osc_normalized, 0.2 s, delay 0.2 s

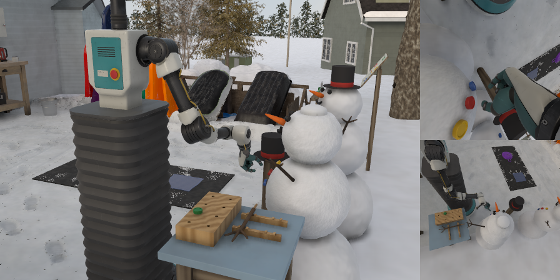R 410 -458 779, 59 -58 -57, -3 68 -73, 21, tips 15 22 124, 15 72 125, 6 44 74, -10 40 66, -21 39 59. Base. Camera -1324 -989 1451, 87 39 -28, 41 -91 0

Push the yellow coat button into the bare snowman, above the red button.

[0.052, -0.021, -0.178, -0.009, 0.004, -0.008, 0.89, 0.005, 0.035, -0.008, 0.004, -0.034, -0.008, 0.001, -0.001, -0.007, 0.001, 0.000, -0.008, 0.000, 0.000, 0.000, 0.000, 0.000, 0.000]
